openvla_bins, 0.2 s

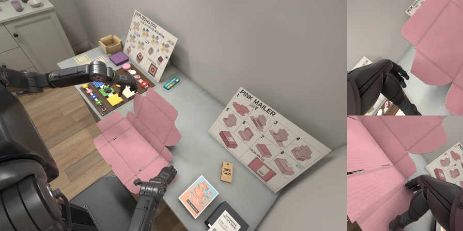R -44 289 827, -2 53 84, 49 -73 47, 81, tips 12 -12 101, 18 89 104, 3 90 105, -11 90 102, -24 88 86. L -215 -121 916, 6 52 85, -91 37 -16, 59, tips 11 23 97, 18 -56 106, 4 -40 99, -9 -40 96, -21 -44 89. Base. Camera 858, 5 -57 -82

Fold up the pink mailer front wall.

127 115 114 128 125 124 255 129 128 128 128 128 128 128 128 128 128 128 128 128 128 128 108 148 122 127 138 137 236 128 127 129 128 118 128 129 107 129 129 109 129 128 111 124 128 128 128
